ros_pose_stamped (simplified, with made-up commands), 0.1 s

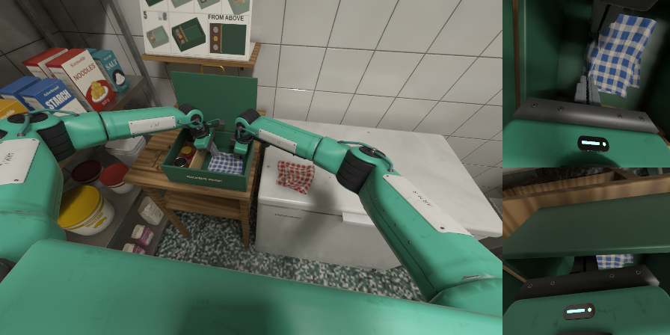R 657 154 48, 9 26 -96, -99 -4 -10, 2. L 661 252 49, 10 -26 -96, -99 -1 -10, 3. Base. Head 9 52. Camera 131 14 653, 61 9 -79, 15 -99 0
right_pose: {position: {x: 0.6575, y: 0.1544, z: 0.0481}, orientation: {x: -0.718, y: 0.682, z: 0.059, w: 0.127}}
right_gripper: {position: 0.0024}
left_pose: {position: {x: 0.6609, y: 0.2523, z: 0.0488}, orientation: {x: 0.699, y: -0.701, z: 0.129, w: 0.058}}
left_gripper: {position: 0.0025}
base: {forward: 0.0000, left: 0.0000, turn_left: 0.000}
head: {pan: 0.150, tilt: 0.901}

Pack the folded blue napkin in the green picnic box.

right_pose: {position: {x: 0.6582, y: 0.1524, z: 0.0479}, orientation: {x: -0.718, y: 0.682, z: 0.059, w: 0.127}}
right_gripper: {position: 0.0224}
left_pose: {position: {x: 0.6611, y: 0.2530, z: 0.0488}, orientation: {x: 0.702, y: -0.699, z: 0.126, w: 0.055}}
left_gripper: {position: 0.0215}
base: {forward: 0.0000, left: 0.0001, turn_left: 0.000}
